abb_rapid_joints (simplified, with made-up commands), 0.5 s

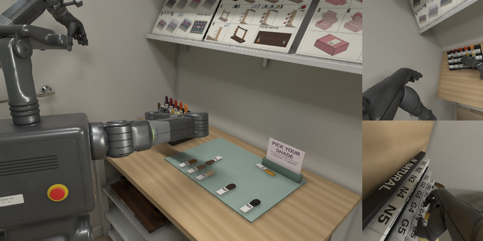R joints 78 70 -87 95 1 -61 19, 587 -560 99, 25 -92 -32, 97 26 -1, 17, tips 17 25 107, 17 69 108, 6 44 72, -10 41 63, -22 39 57. L joints 136 -9 -69 38 89 -90 24, 512 -123 508, 7 -4 -100, -86 50 -8, 96, tips 15 12 123, 21 -106 124, 4 -106 125, -13 -107 122, -28 -104 102. Torso joints 221. Base. Camera -660 -179 650, 87 -30 -39, -31 -95 3
T_ROB_R: MoveAbsJ [77.7,69.8,-87.3,95.3,1.4,-60.6,19.1], v10, fine, tool0;
T_ROB_R: g_MoveTo 16.9;
T_ROB_R: Set_thumb [16.7,24.7,106.6];
T_ROB_R: Set_index [17.1,69.0,107.8];
T_ROB_R: Set_middle [6.5,44.1,72.1];
T_ROB_R: Set_ring [-10.0,40.7,63.2];
T_ROB_R: Set_little [-21.6,39.4,56.5];
T_ROB_L: MoveAbsJ [136.3,-9.3,-69.4,38.3,88.6,-90.1,24.3], v10, fine, tool0;
T_ROB_L: g_MoveTo 96.0;
T_ROB_L: Set_thumb [15.1,12.0,123.1];
T_ROB_L: Set_index [21.1,-105.7,124.2];
T_ROB_L: Set_middle [4.0,-106.2,125.3];
T_ROB_L: Set_ring [-12.5,-106.9,121.5];
T_ROB_L: Set_little [-28.1,-104.4,102.2];
Set_torso [221.1];
Set_base [0.0,0.0,0.0];

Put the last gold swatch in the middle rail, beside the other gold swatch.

T_ROB_R: MoveAbsJ [77.7,70.1,-86.7,99.1,2.3,-65.4,19.2], v40, fine, tool0;
T_ROB_R: g_MoveTo 9.1;
T_ROB_R: Set_thumb [17.7,29.6,106.6];
T_ROB_R: Set_index [18.1,64.0,107.8];
T_ROB_R: Set_middle [6.5,43.9,73.7];
T_ROB_R: Set_ring [-10.0,40.7,66.2];
T_ROB_R: Set_little [-21.6,39.5,59.1];
T_ROB_L: MoveAbsJ [136.3,-9.2,-69.4,38.3,88.6,-90.1,24.4], v10, fine, tool0;
Set_base [0.0,0.1,0.0];
